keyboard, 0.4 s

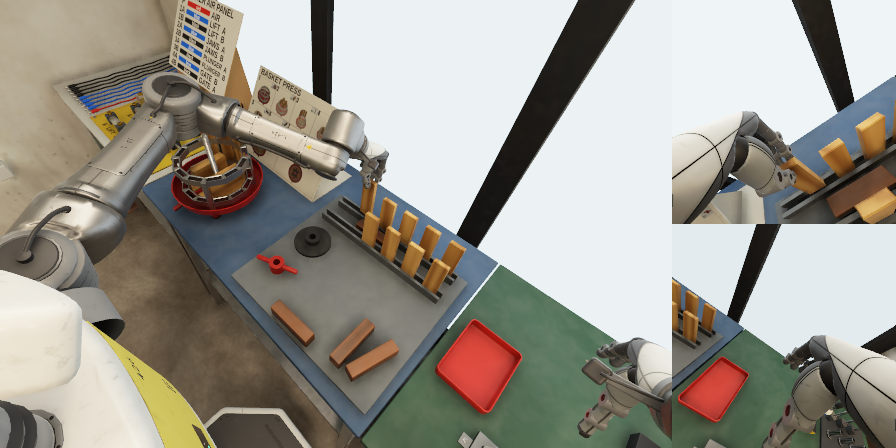R 378 476 111, 0 100 0, 71 0 70, 104, tips 9 -10 133, 25 112 135, 7 113 135, -11 113 131. L 117 607 659, 1 100 0, -69 0 -73, 7, tips 16 -37 134, 27 -59 136, 7 -60 135, -11 -44 64. Base. Camera 782, 3 77 64, 100 -3 0

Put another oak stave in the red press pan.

L> a63 r51 w22 q11 x7 ring 0 -1 -2
